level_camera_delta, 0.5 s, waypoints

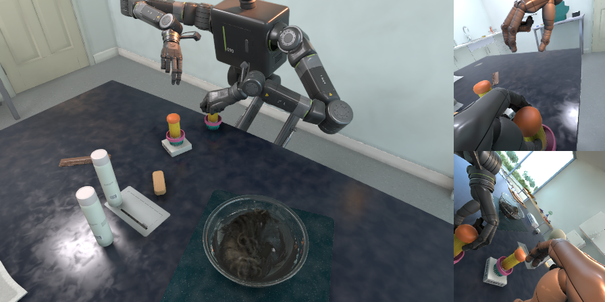R -193 562 1063, -11 91 -40, 25 -37 -89, 62, tips 15 8 124, 24 85 125, 6 86 125, -10 40 66, -21 39 60. L -50 666 1022, -22 90 37, 97 18 13, 31, tips 15 -22 124, 23 -68 125, 6 -68 125, -10 -40 63, -21 -39 57. Base. Camera 765, 0 65 76, 100 -1 0

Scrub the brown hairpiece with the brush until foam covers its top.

R500500500500500500501t500500500i500500500m500500500r500500500l501500500 L517445407500465501485t503469490i498516495m500516494r500500495l500500496 B500500500
